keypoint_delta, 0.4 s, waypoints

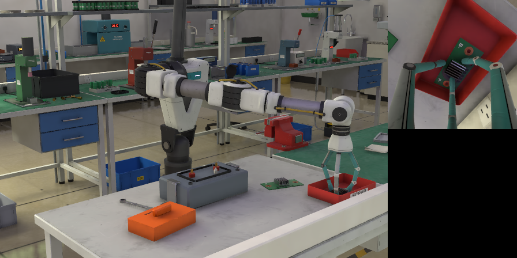R 493 653 1783, 0 100 0, 62 0 -78, 49, tips 0 -26 199, 29 16 199, -29 17 199. Base. Camera 671, 0 23 97, 100 1 0

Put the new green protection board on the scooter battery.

R500488501497500503503500496t500495500i499500500m502500500 B500500500
